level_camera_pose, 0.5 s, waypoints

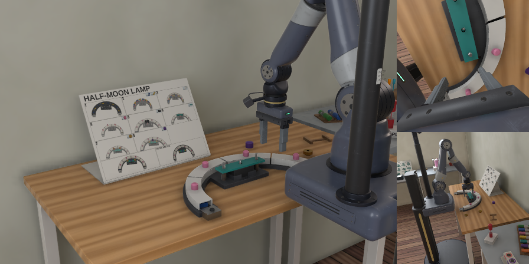R 218 509 1376, -1 100 -1, -55 0 84, 75. Base. Camera 612, 0 32 95, 100 1 0
R554627594499600499445500584075 B500500500

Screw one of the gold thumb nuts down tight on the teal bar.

R604632607500600500445500584075
